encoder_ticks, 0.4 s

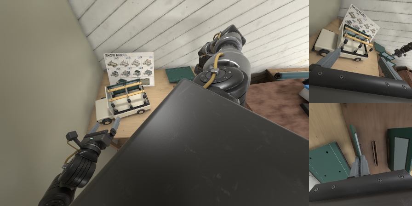R joints 60 82 -121 50 -35 30 34, 220 -821 113, 0 0 -100, -67 74 0, 4. L joints 21 19 -57 134 -21 -58 -113, 386 -69 317, 52 -77 -38, -68 -64 36, 110. Torso joints 926. Base. Head -52 57. Camera 93 -55 788, 33 -42 -84, -79 -62 0
2736,2978,667,2616,1655,2394,2432,4,2292,2265,1395,3574,1804,1393,766,110,926,0,0,2048,1456,2702

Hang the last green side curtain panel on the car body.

2775,2997,671,2633,1611,2377,2402,0,2291,2266,1395,3575,1805,1394,764,110,926,0,0,2048,1457,2701
